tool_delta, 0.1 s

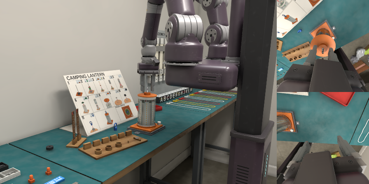R 197 190 1416, 1 100 -1, 33 0 94, 94. L 47 202 1211, -1 100 0, 98 1 19, 40. Base. Camera 407, 0 18 98, 100 -2 0

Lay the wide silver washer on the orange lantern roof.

R500500500500500500500 L494498469500500499500 B500500500
